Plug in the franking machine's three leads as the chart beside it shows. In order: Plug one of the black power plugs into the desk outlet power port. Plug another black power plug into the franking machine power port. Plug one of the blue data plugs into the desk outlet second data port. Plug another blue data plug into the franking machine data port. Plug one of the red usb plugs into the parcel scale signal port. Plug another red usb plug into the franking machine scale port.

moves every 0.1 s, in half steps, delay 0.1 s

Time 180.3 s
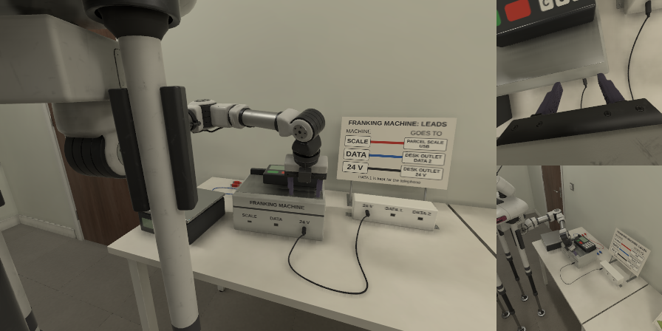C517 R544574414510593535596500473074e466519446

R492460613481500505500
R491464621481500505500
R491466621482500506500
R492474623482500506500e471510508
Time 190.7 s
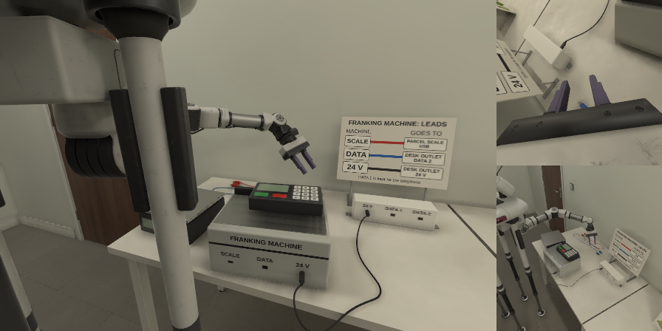C517 R562575466554573458422524442038e450521450

R520522565477428510500
R519528560479434507500
R514546550483446505500
R510564536488460503500
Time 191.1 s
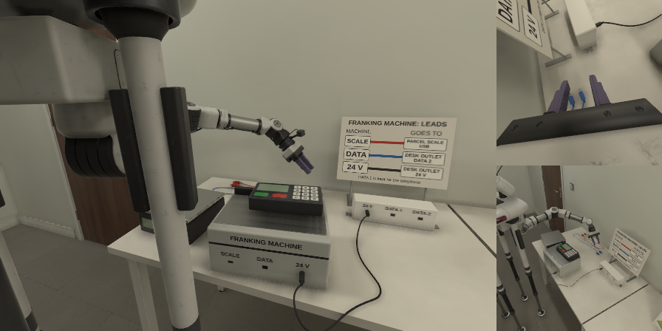C517 R566580480566571477461506408038e450520450

R504576521493476499500
R501576508
R499562502500498500500
R500542500
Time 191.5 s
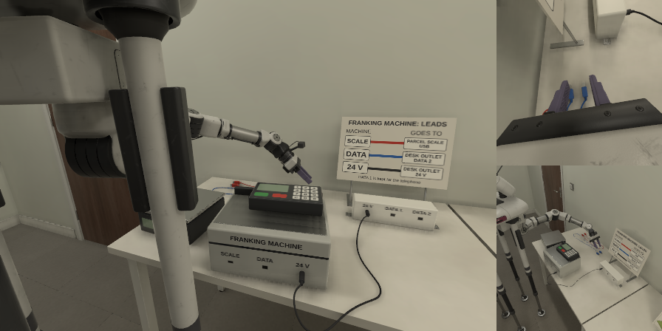C517 R567594485570570486480500402038e451527450

R500520500
hold
hold
hold
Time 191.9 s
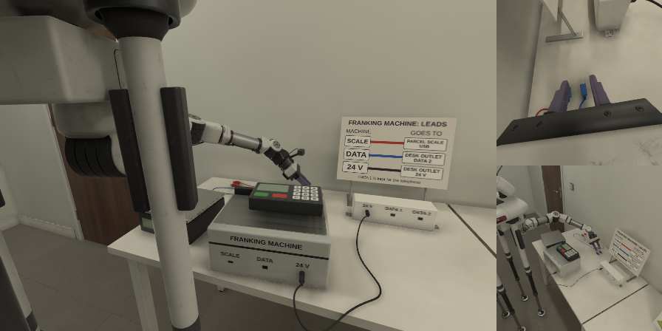C517 R567600485569571486480500402038e452531450

hold
hold
hold
R501498498
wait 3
R501518498500504500494
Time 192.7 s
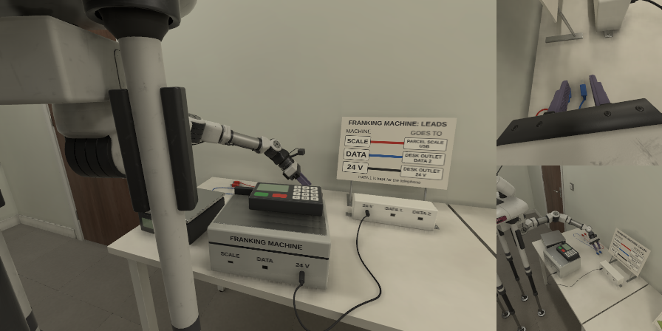C517 R568600485569571486480500402038e452531450

R500536497500508500500
R500552497500508500500
R498556499500508500500
R500550497
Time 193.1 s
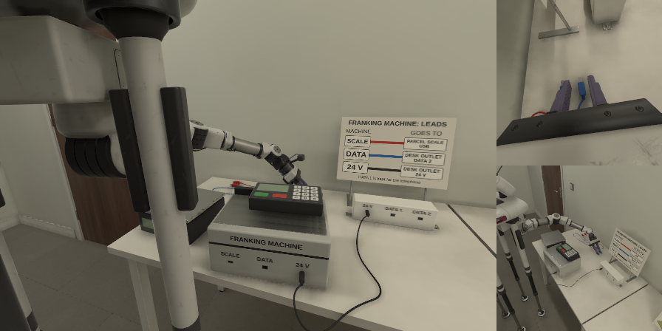C517 R568607484568571482475500403032e454536449

R500536497
R500522500
R499512502
R499508502500500500468
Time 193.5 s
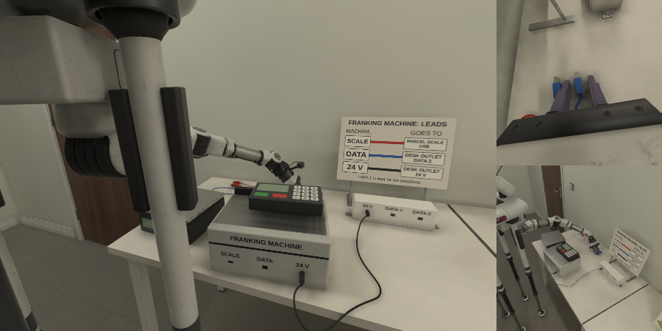C517 R568614484568571481473500404032e456542448

hold
hold
hold
hold
hold
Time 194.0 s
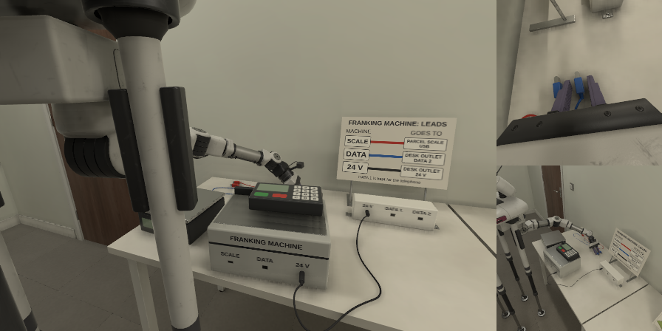C517 R568614485569570482474501404023e456542448

hold
hold
hold
hold
R499502494
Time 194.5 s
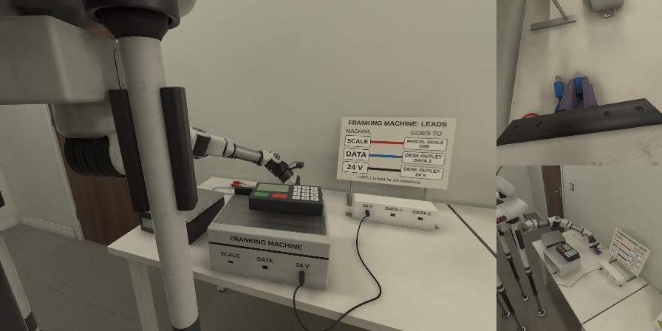C517 R567614485569570482474501404013e456542448

R501492496
R500470497
R500446500
R502428494502502501500
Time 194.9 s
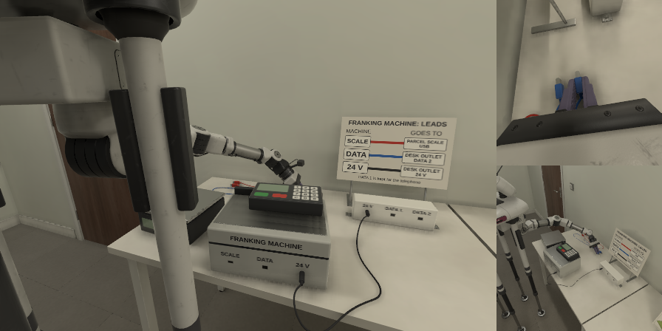C517 R568610484568571481473500404013e456540449

R506422482502504504500
R515428461504508511500
R523444439509514517500
R534468415513520523500
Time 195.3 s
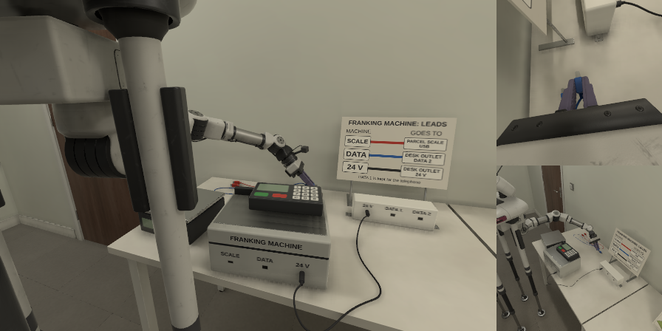C517 R570595479564574480470501405013e455528450

R538486403515522527500
R540496394513524528500
R540498394515524530500
R541500393516524531500
